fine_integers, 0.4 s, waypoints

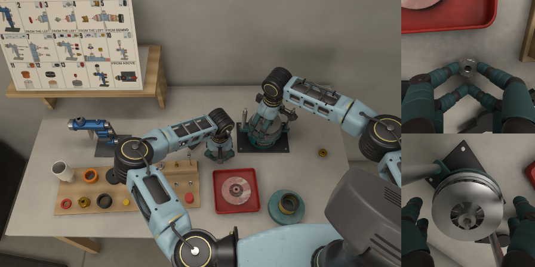R 551 22 111, 0 -1 -100, -79 62 -1, 112, tips 18 -73 127, 19 72 128, -19 72 128, -19 -72 128. L 477 185 16, 0 0 -100, 0 100 0, 20, tips 19 18 130, 19 -19 131, -19 -5 126, -19 5 126. Base. Camera -10 200 1032, 49 5 -87, 2 -100 -4
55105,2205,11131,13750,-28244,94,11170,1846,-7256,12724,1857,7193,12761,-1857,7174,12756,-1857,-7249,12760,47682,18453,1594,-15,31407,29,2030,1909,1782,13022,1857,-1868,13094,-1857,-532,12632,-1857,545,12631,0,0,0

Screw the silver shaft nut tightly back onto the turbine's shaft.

53632,1872,21788,12047,-29011,111,11170,1835,-7338,12680,1857,7263,12695,-1857,7184,12747,-1857,-7232,12771,47683,18446,8243,-19,31400,27,526,1893,-151,12247,1857,1141,11671,-1857,868,11834,-1857,-855,11833,-2,-3,-2
